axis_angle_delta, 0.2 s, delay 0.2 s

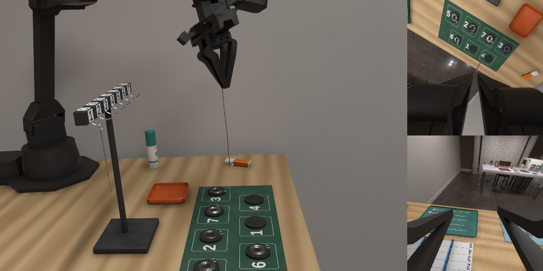R 250 -473 1112, 93 -1 -36, 4 -99 14, 66. L 496 254 1046, 23 -16 -96, -35 91 -23, 7. Camera 489 -405 1157, -5 95 -30, 100 4 -7

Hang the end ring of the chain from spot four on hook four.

right rotation: 0.80 0.51 0.30 0.1
left position: -7.1 -5.0 1.1; rotation: 0.08 0.95 0.29 14.9; gripper: 0.2
